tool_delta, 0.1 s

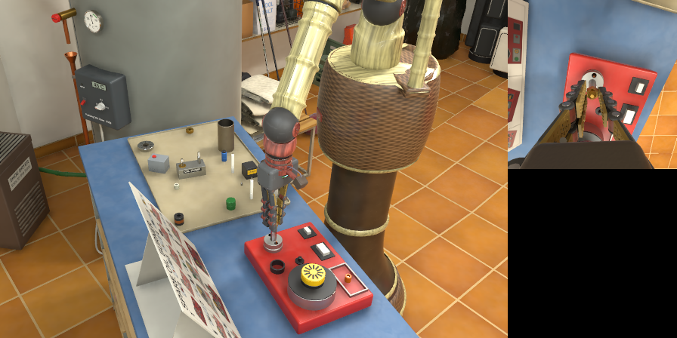R 72 858 1009, -1 100 0, 76 1 65, 19. Base. Camera 997, 1 57 82, 100 -2 0

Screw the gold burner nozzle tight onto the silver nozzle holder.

R500501500500501559496 B500500500
